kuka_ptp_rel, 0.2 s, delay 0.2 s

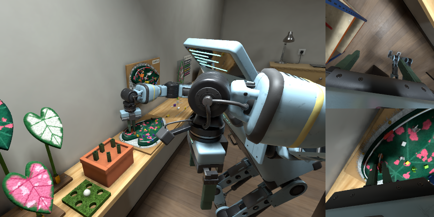R joints 123 20 -83 63 -94 96 -70, 649 -156 867, 0 -1 -100, -93 -38 0, 13. L joints 32 124 19 102 127 -97 20, 407 439 1081, 0 0 -100, 0 -100 0, 110. Torso joints 306. Base. Camera 502 732 1390, -4 -91 -41, -100 4 0

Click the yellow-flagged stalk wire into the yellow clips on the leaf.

R: PTP_REL {A1 1.24, A2 0.30, A3 0.62, A4 0.52, A5 0.72, A6 1.26, A7 0.80}
R: GRIP(14.0)
L: PTP_REL {A1 0.09, A2 -0.05, A3 -0.03, A4 0.05, A5 -0.02, A6 -0.03, A7 0.02}
